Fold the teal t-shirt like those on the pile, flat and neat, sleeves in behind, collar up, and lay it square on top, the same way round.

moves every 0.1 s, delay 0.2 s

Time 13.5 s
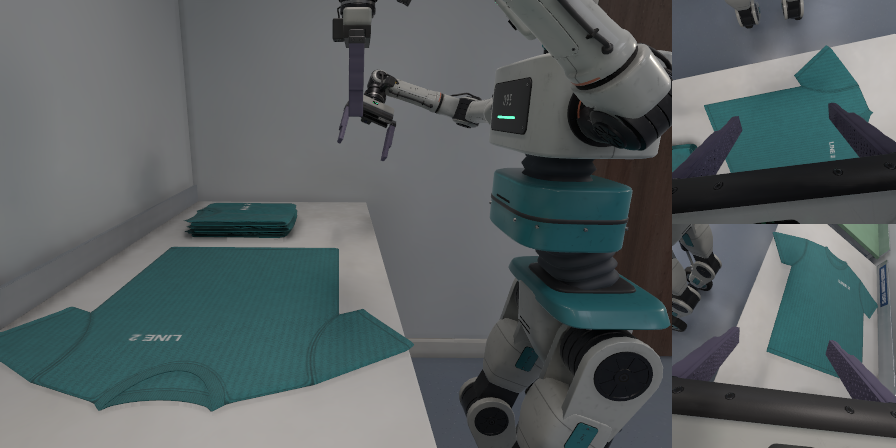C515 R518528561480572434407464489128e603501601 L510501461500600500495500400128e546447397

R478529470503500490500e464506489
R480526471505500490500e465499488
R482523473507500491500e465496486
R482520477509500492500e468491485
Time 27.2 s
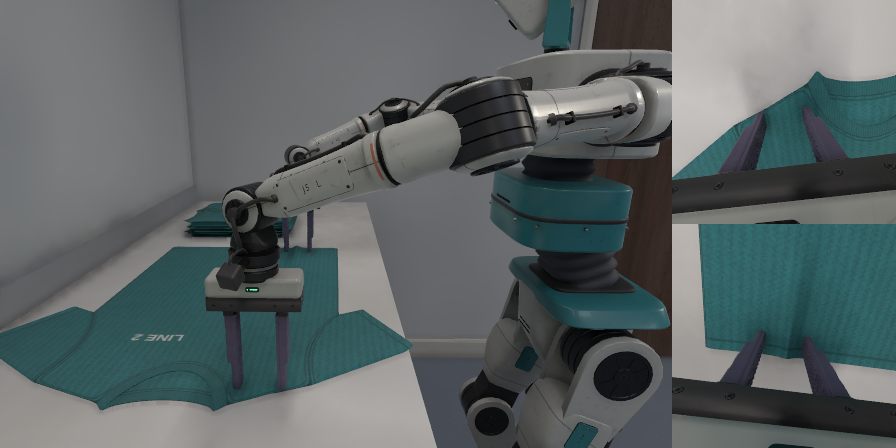C515 R474597543499600500400499501054e542503560 L474597388500600500400500501054e539503363

R501502501500500500504
hold
hold
R500502500500500500494 L500501500500500500494
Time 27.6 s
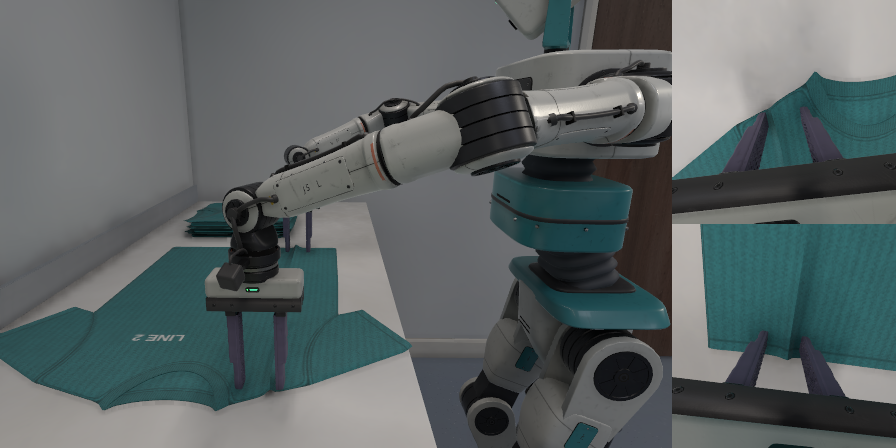C515 R474597543500600500400500501047e542503559 L474597388500600500400500500048e539503363

hold
hold
hold
R501502501500501500494 L500501500500500500494
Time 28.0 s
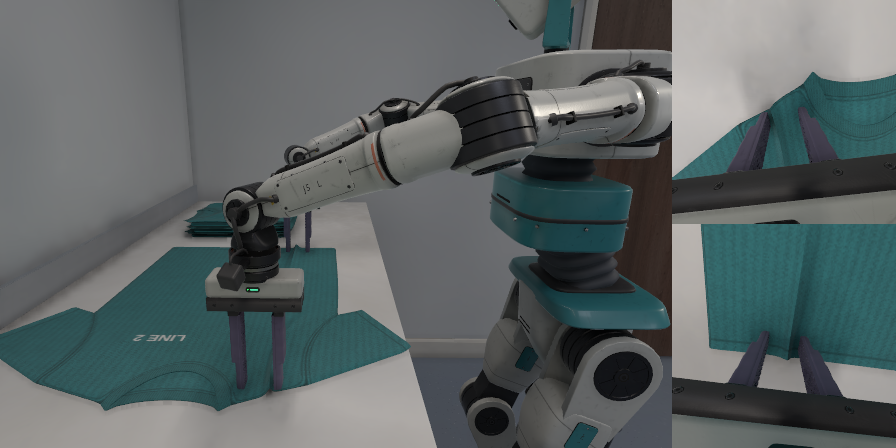C515 R473597543500600500400500500041e542503559 L474597388500600500400500500042e539503362

hold
hold
hold
R500502501501500500494 L500501500499500500493
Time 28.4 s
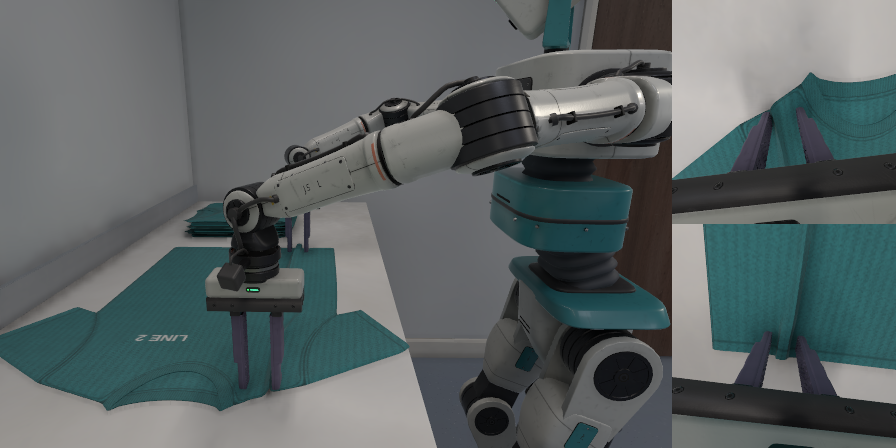C515 R474597543499600500400499501035e542503560 L474597388500600500400500500036e539503362

hold
hold
hold
R500502500500500499494 L500501500500500499494
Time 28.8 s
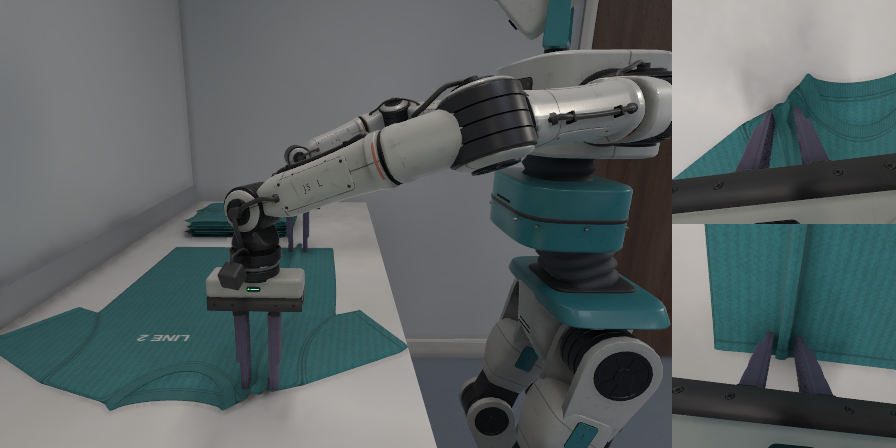C515 R474597543499600500400499501030e542503559 L474597388499600500400499500029e539502362

hold
hold
hold
R501502500500500500494 L499501500500500500494
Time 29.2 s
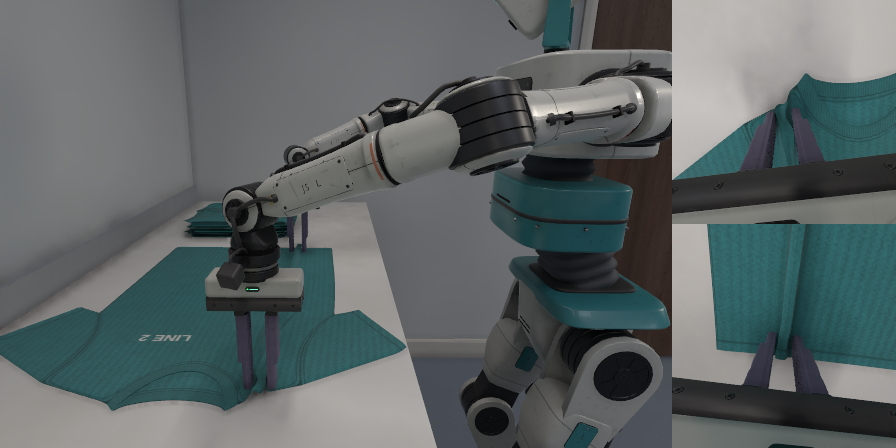C515 R473597543500600500400500501024e542503559 L474597388500600500400500500024e539503363

hold
L500501500
R500502501500500500493 L500501500500500500494
hold
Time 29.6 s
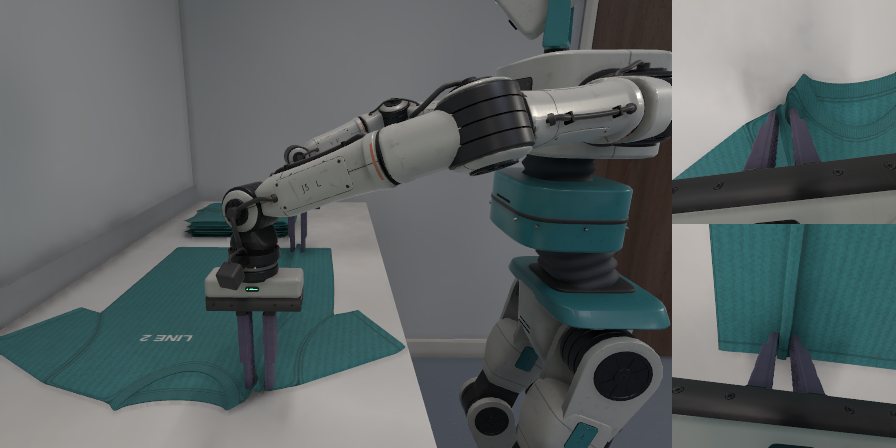C515 R473597543500600500400500501018e542503559 L474597388500600500400500500018e539503363

hold
R501502501500500500496 L500501500500500500496
hold
hold
